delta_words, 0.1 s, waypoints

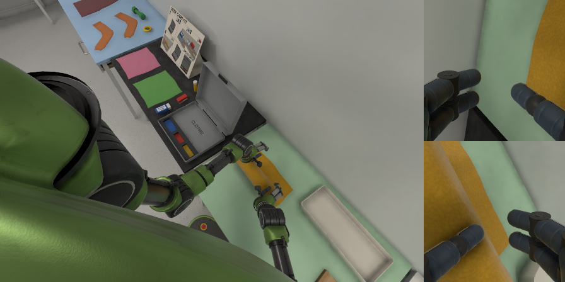R 282 901 227, 53 51 68, 69 -72 0, 22, tips 0 -19 145, 12 21 146, -12 21 146. L 254 897 414, 73 57 39, -42 81 -41, 28, tips 0 24 146, 12 -21 146, -12 -21 146. Base. Camera 1005, 0 88 47, 100 0 0

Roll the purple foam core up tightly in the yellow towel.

R right 24 away 14 tipnear 1 open 4t500496501i500500500m500500500 L left 5 up 14 away 1 tipaway 0 close 1t500500500i500500501m500500500 B500500500
